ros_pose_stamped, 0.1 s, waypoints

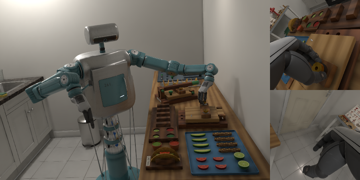R 562 -375 276, 3 16 -99, 97 -25 -1, 29, tips 15 17 124, 15 77 125, 6 43 74. L 520 441 110, -1 2 -100, -23 97 2, 23, tips 17 -25 125, 24 -62 125, 7 -65 125. Base. Camera 1511 -749 734, -79 53 -31, 58 81 -11
right_pose: {position: {x: 0.5625, y: -0.3746, z: 0.2757}, orientation: {x: -0.788, y: -0.610, z: -0.063, w: 0.054}}
right_gripper: {position: 0.0285}
right_thumb: {thumb_x: 0.0145, thumb_y: 0.0169, thumb_z: 0.1242}
right_index: {index_x: 0.0148, index_y: 0.0775, index_z: 0.1254}
right_middle: {middle_x: 0.0062, middle_y: 0.0432, middle_z: 0.0737}
left_pose: {position: {x: 0.5199, y: 0.4412, z: 0.1096}, orientation: {x: 0.118, y: -0.993, z: -0.008, w: 0.004}}
left_gripper: {position: 0.0231}
left_thumb: {thumb_x: 0.0173, thumb_y: -0.0253, thumb_z: 0.1245}
left_index: {index_x: 0.0238, index_y: -0.0617, index_z: 0.1254}
left_middle: {middle_x: 0.0067, middle_y: -0.0651, middle_z: 0.1247}
base: {forward: 0.0000, left: 0.0000, turn_left: 0.000}

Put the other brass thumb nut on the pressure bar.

right_pose: {position: {x: 0.5629, y: -0.3745, z: 0.2751}, orientation: {x: -0.789, y: -0.609, z: -0.063, w: 0.052}}
right_gripper: {position: 0.0282}
right_thumb: {thumb_x: 0.0146, thumb_y: 0.0173, thumb_z: 0.1242}
right_middle: {middle_x: 0.0062, middle_y: 0.0433, middle_z: 0.0739}
left_pose: {position: {x: 0.5210, y: 0.4408, z: 0.1099}, orientation: {x: 0.119, y: -0.993, z: -0.006, w: 0.004}}
left_gripper: {position: 0.0284}
left_thumb: {thumb_x: 0.0170, thumb_y: -0.0220, thumb_z: 0.1240}
left_index: {index_x: 0.0239, index_y: -0.0663, index_z: 0.1253}
left_middle: {middle_x: 0.0067, middle_y: -0.0693, middle_z: 0.1247}
base: {forward: 0.0004, left: -0.0004, turn_left: 0.000}
